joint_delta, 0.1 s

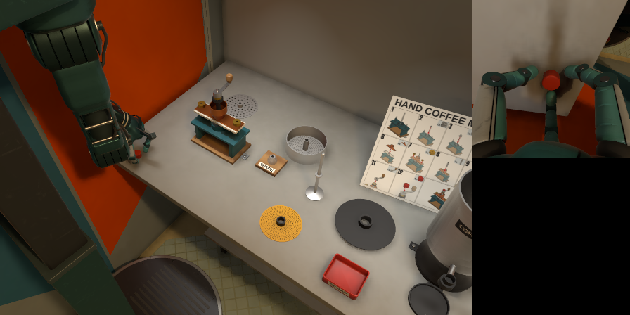R joints -67 5 73 -41 -74 -90, 273 271 767, 0 0 -100, -97 23 0, 46, tips 0 -31 152, 27 16 152, -27 16 153. Torso joints 790. Base. Camera -157 -611 1774, 48 45 -75, 67 -74 -2

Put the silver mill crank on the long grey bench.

R505487577509444467501t500500500i500500500m500500500 B500500500
